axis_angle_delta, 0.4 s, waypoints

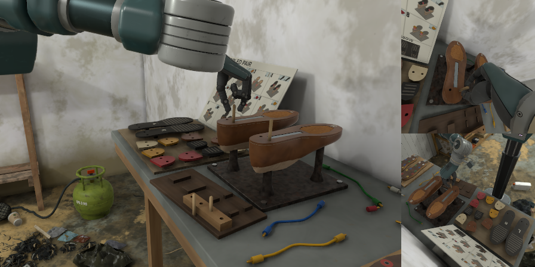R 534 -163 1014, 1 -1 -100, 90 -43 1, 6, tips 15 32 124, 15 62 126, 7 44 72, -10 41 64, -21 40 58. Base. Camera 51 -860 1226, 46 83 -32, 87 -49 0

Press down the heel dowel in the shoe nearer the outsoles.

position: 0.0 0.0 1.6; gripper: 0.7; thumb: 0.0 -0.1 0.0; index: 0.0 0.1 0.0; middle: 0.0 0.0 0.2; ring: 0.0 -0.1 0.1; little: 0.0 -0.1 0.1
base: 0.0 0.0 0.0
